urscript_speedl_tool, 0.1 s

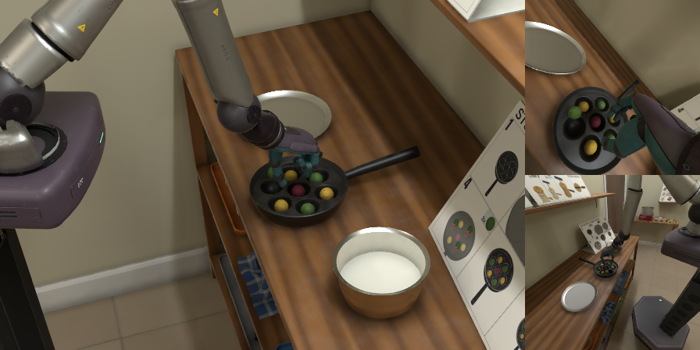R -16 1040 1309, 0 100 0, 82 0 57, 37, tips 15 21 124, 24 73 125, 6 73 125, -10 40 65, -21 39 59. Camera 1120, -5 62 78, 100 7 0

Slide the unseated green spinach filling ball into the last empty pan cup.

speedl(in_tool([0.131, 0.021, 0.007, 0.00, 0.00, -0.78]), a=5)
rq_move(153)
set_thumb([0.000, 0.000, 0.000])
set_index([0.000, 0.000, 0.000])
set_middle([0.000, 0.000, 0.000])
set_ring([0.000, 0.000, 0.000])
set_little([0.000, 0.000, 0.000])
